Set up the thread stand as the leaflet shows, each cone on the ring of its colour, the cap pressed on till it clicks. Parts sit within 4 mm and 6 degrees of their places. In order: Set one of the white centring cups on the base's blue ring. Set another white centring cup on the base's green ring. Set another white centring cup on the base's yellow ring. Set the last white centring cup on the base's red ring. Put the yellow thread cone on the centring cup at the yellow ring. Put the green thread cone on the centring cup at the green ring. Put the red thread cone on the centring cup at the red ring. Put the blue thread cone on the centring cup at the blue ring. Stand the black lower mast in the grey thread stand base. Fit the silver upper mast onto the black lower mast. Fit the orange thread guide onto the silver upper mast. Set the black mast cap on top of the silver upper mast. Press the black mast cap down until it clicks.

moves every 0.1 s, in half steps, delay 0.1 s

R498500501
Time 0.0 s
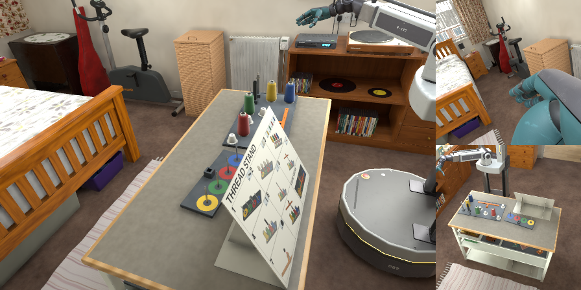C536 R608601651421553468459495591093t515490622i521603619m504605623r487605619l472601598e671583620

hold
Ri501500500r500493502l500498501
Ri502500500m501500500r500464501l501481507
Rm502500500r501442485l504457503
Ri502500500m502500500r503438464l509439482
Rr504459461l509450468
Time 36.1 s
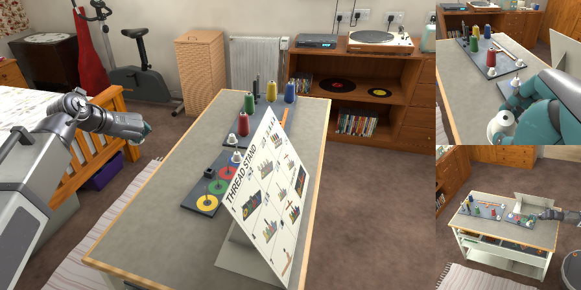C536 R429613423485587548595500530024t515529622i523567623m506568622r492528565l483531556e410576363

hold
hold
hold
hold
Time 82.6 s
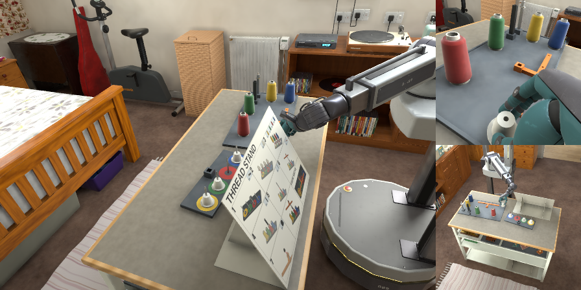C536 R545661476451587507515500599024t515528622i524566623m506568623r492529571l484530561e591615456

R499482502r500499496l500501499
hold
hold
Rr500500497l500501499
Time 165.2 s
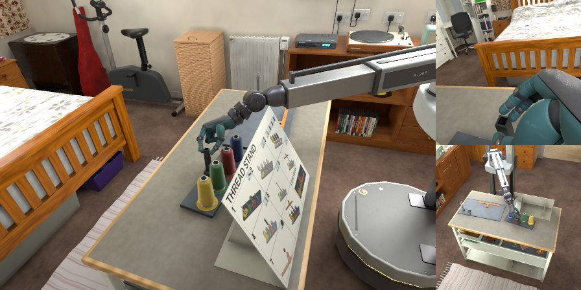C536 R479644439468567433410499543023t515529622i524567623m506567623r492529572l483531563e546611467

Rr500501503l500501505
R501498504r500501503
R507484517
R515468533l500501502
R524460549500502500500
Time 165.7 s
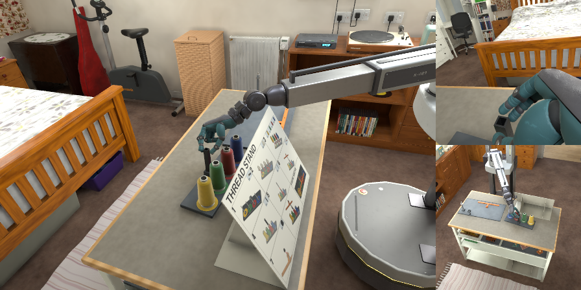C536 R480643440468567433410499543024t515528622i524567623m506567623r492531578l482532569e547610468

R531460562500506500500
R540478578498516501500
R549498588499524502500
R553508593499528502500
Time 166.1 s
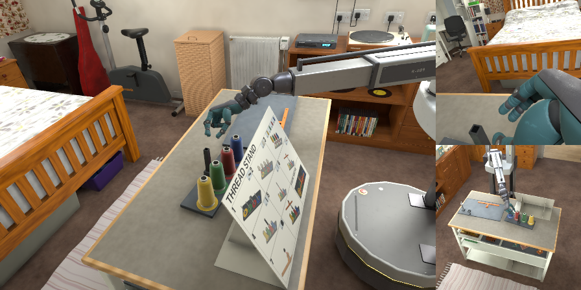C536 R487636453464567435412499548024t515528622i524567623m506567623r492531578l482532570e555604478

R553510593499528502500
R553512593499530504500
R553514593499530504500
R553512593499530502500
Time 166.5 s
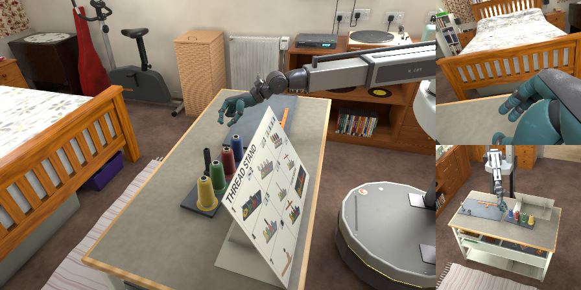C536 R498637473449565444424498565024t515528622i524567623m506567623r492531578l482532570e570606487

R551512594499530502500
R550514592499528504500
R550514592499528504500
R550512592499530502500
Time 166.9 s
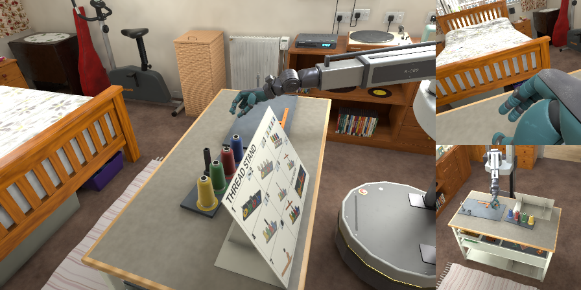C536 R510640496435562456442496581024t515528622i524567623m506567623r492531578l482532570e587611498

R553512593499530502500
R553512593499530502500
R550512592499530502500
R548512593499530504500
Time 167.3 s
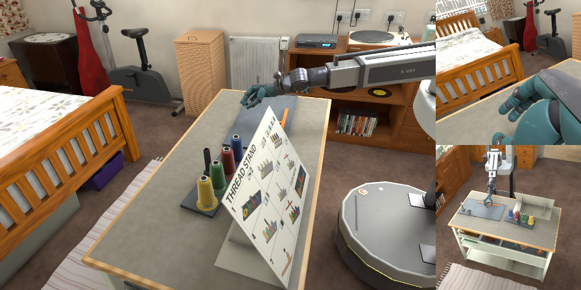C536 R520642514427561469459497591024t515528622i524567623m506567623r492531578l482532570e595613503

R548512593499530504500
R550514592499530502500
R551514594499530502500
R548512593499530502500
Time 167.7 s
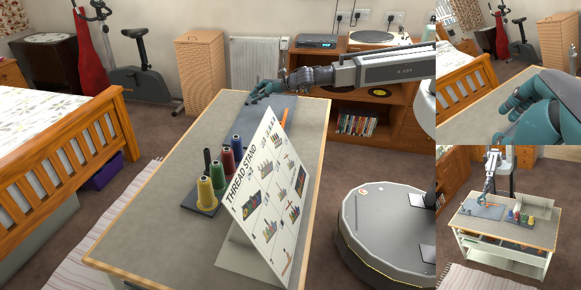C536 R532645536419558487482497598024t515528622i524567623m506567623r492531578l482532570e604616513

R548512593499530502500
R548514593499530504500
R548514593499532504500
R548512593499532502500
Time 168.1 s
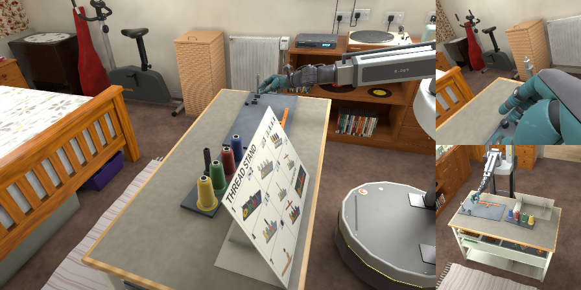C536 R541647554417556502501498600024t515528622i524567623m506567623r492531578l482532570e608618520

R548512593499530502500
R544512585499528502500
R539512574499524502500
R528508557499518502500
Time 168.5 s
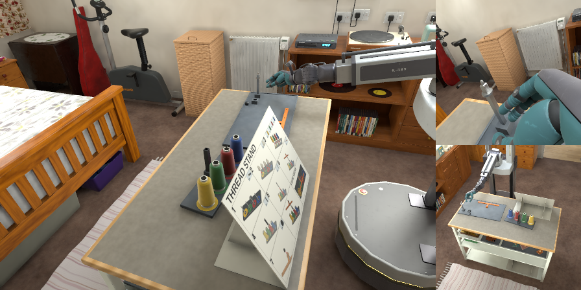C536 R552649574418554519522499598024t515528622i524567623m506567623r492531578l482532570e612620529

R517506539499514502500
R507504519500508500500
hold
hold
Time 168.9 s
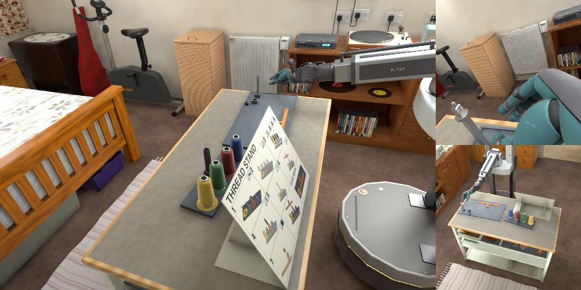C536 R556650583419553527532500595024t515528622i524567623m506567623r492531578l482532570e612622533

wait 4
R498502501
hold
hold
hold
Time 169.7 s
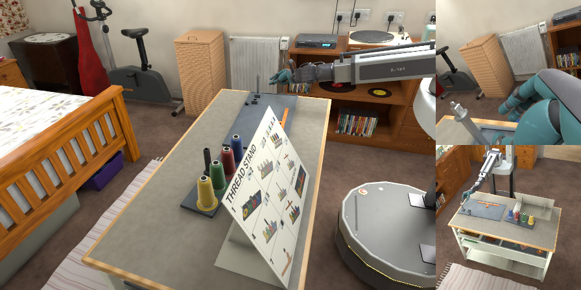C536 R556650583420553527532500595024t515528622i524567623m506567623r492531578l482532570e612622533

R479510508
R459520515
R449526518
R451526518501498502500
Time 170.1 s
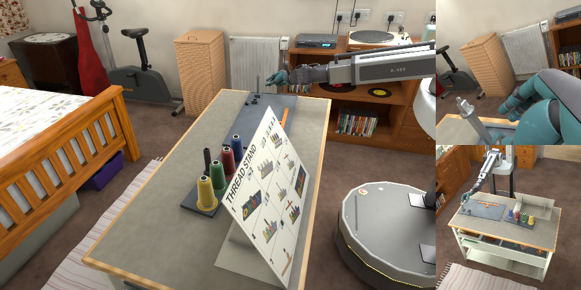C536 R549654585420553527532500595024t515528622i524567623m506567623r492531578l482532570e605625536

R461522515
R470518512502500499500
R475514509
R479512506
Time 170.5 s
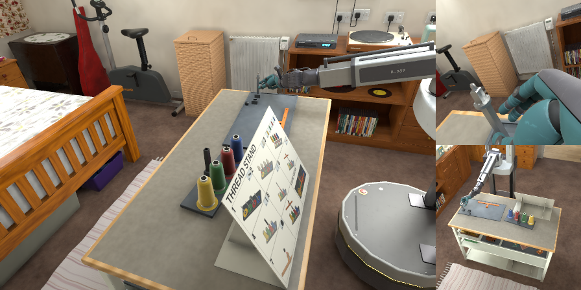C536 R542658588419552527531499595024t515528622i524567623m506567623r492531578l482532570e599628538

R486508504
hold
hold
R501500502t500501500i500497500m501498500
Rt500504500i500494499m501495500
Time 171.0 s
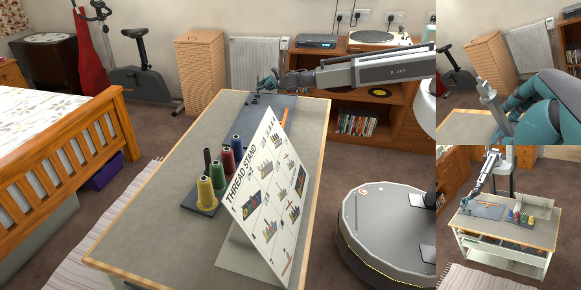C536 R540659588419552527531499595024t515528622i524567623m506567623r492531578l482532570e596630539

Ri500493499
Rt500504500m500495500
Rt500504500m500495500
Rt500504500i500499500m500495500
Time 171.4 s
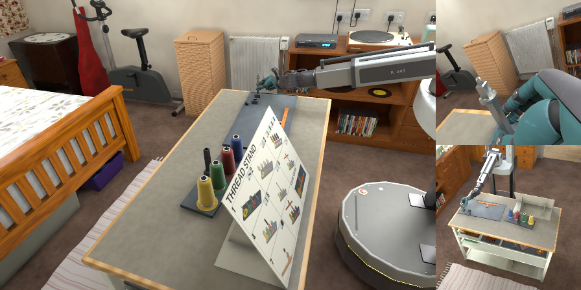C536 R540659588419552527531499595014t515532622i524560622m507562623r492531578l482532570e596630539

Rt500504500i500499500m500495500
Rt500504500i500499500m500495500
Rt500499500i500497499m500500499
Ri500495499
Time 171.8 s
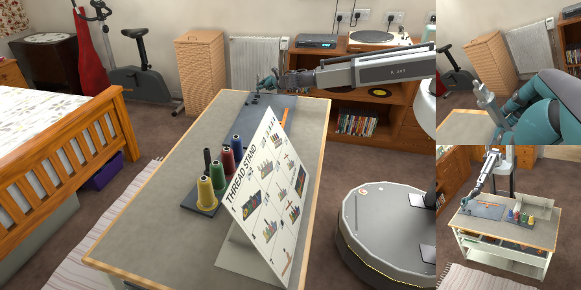C536 R540659588419552527531499595009t515535622i524559622m507558624r492531578l482532570e596630539

Ri500496499m499500499
Ri500504501
Rt501509498i499504501m499496499r500500499
Rt502515495i499500500m500493497r500499496l501499497
